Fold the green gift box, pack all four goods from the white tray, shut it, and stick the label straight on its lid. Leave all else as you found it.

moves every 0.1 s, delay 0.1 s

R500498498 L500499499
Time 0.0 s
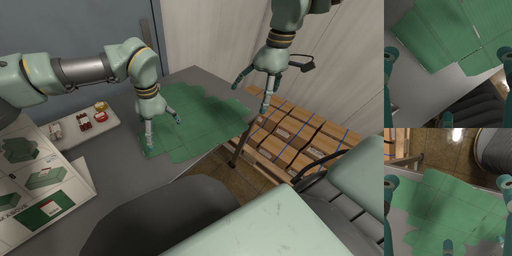C548 R557570352500600500410500457142t500418647i571541647m429541647e603492301 L472596335500600500591500542142t500582647i571459647m429459647e414535293

R500496498 L500496498
R500489498e498491503 L499489498e501492501
R499481499e498483503 L499481498e501483501
R499475499e498476504 L499475499e501477501
R499477498e499478504 L500477499e501479501
R500485498 L500485499e501487501
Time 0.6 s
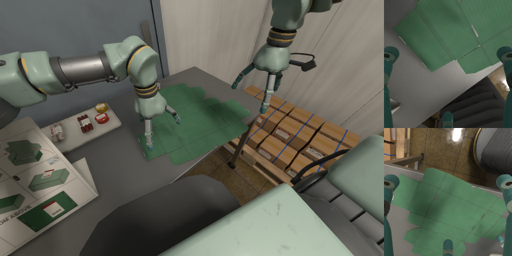C548 R557569352500600500410500457142t500418647i571541647m429541647e602490300 L471595334500600500591500542142t500582647i571459647m429459647e414533293

hold
hold
hold
L499498498
hold
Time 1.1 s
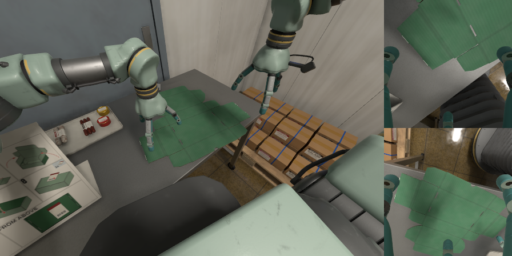C548 R557570352500600500410500457142t500418647i571541647m429541647e603492301 L472596335500600500591500542142t500582647i571459647m429459647e414535293

hold
B500499501
B498494502
B496486505
R501499499 B494477508
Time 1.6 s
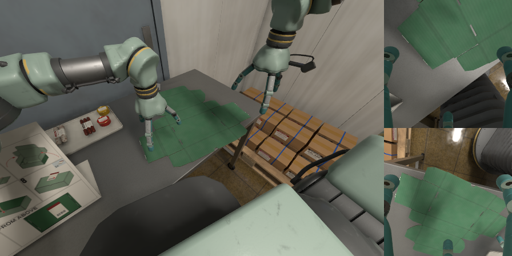C548 R558570352500600500410500457142t500418647i571541647m429541647e604492300 L472596335500600500591500542142t500582647i571459647m429459647e415535294

B492468512
B490461515
B489454517
B488448519
B486442521
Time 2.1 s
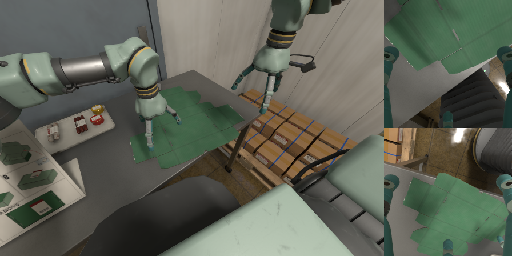C548 R558570352500600500410500457142t500418647i571541647m429541647e603492301 L472596335500600500591500542142t500582647i571459647m429459647e415535294

B485438523
B485435525
B484433525
B484431526
B483431526
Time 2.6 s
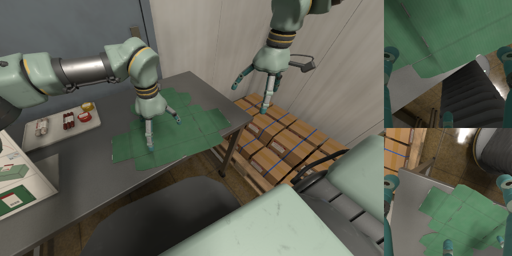C548 R557570352500600500410500457142t500418647i571541647m429541647e603492301 L472596335500600500591500542142t500582647i571459647m429459647e414535293

B484431526
B484433524
B485436523
B486441522
B487446521
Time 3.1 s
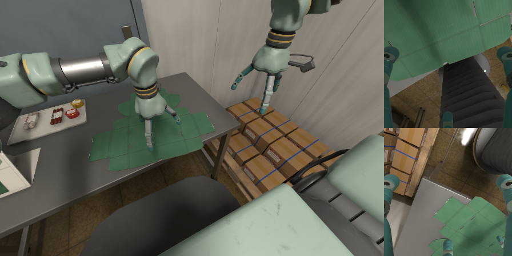C548 R557570352500600500410500457142t500418647i571541647m429541647e599492300 L471596334500600500591500542142t500582647i571459647m429459647e411535293

B488451519
B489458516
B491465513
B493473510
B495481507
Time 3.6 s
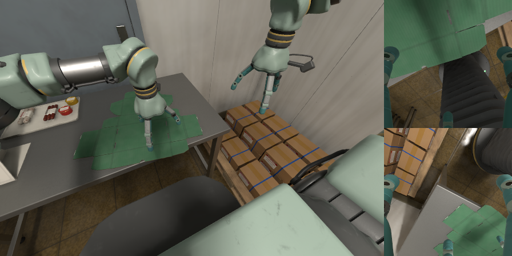C548 R557570352500600500410500457142t500418647i571541647m429541647e601491301 L471596334500600500591500542142t500582647i571459647m429459647e413535293

B498490504
hold
hold
hold
hold
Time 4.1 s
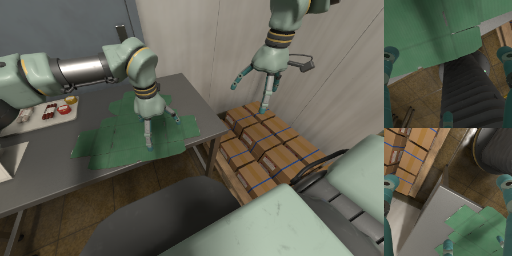C548 R557570352500600500410500457142t500418647i571541647m429541647e603491301 L471596334500600500591500542142t500582647i571459647m429459647e414535293

hold
hold
hold
hold
hold
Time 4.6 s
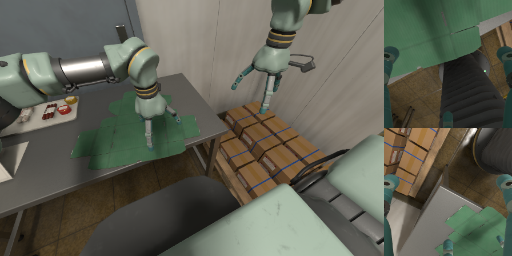C548 R557570352500600500410500457142t500418647i571541647m429541647e602492301 L471596334500600500591500542142t500582647i571459647m429459647e414535293

hold
hold
hold
L489498491500482500500
L478497482500464500500
L469496475500447500500
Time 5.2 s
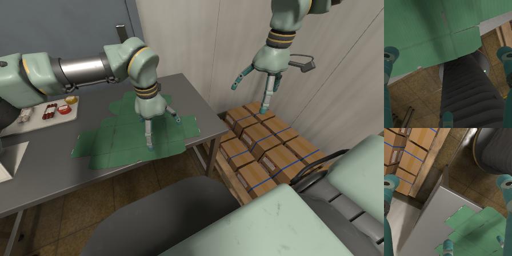C548 R557570352500600500410500457142t500418647i571541647m429541647e602492301 L470595334500600500587500549142t500582647i571459647m429459647e411535292

L466495472500442500500
L465496472500440500500
L466496472500440500500
L466496472500439500500e466514478
L466495472500439500500e467516477
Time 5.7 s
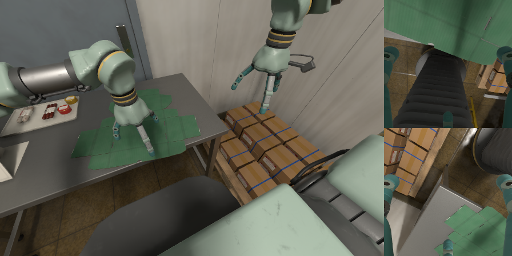C548 R557570352500600500410500457142t500418647i571541647m429541647e603492301 L458594323500600500528500596142t500582647i571459647m429459647e397539284

L466496472500439500500
L465496472499439500500
L466496472499440500500
L466496472499440500500
L466496472500440501500
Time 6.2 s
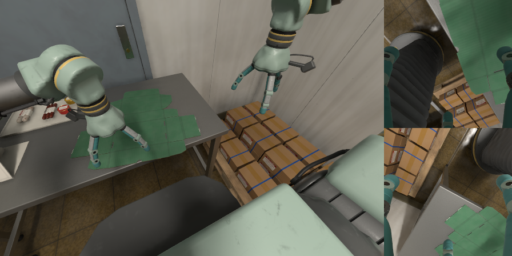C548 R557570352500600500410500457142t500418647i571541647m429541647e603492301 L444593313501600500448500586142t500582647i571459647m429459647e385544273

L466496472500439501500
L466496472500439500500
L467496473499443500500
L476497480499458500500
hold
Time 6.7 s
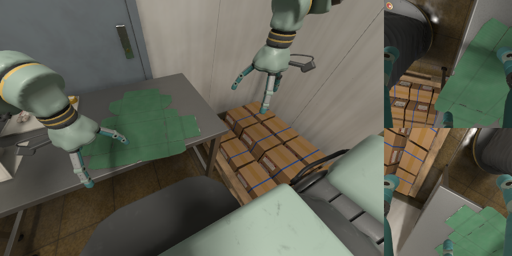C548 R557570352500600500410500457142t500418647i571541647m429541647e603492301 L431592303500600500402500522142t500582647i571459647m429459647e375549261

hold
L499499498
hold
hold
hold
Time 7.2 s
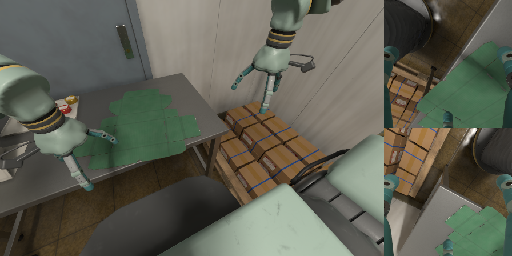C548 R557570352500600500410500457142t500418647i571541647m429541647e603492301 L429592301500600500400500508142t500582647i571459647m429459647e375549260

R501498498
R504499498500501501500
R508499497500502502500
R511499496500504504500
R514500496501505505500
R517501495501505506500e524517491
R519503494500506507500e528522490 L500499499
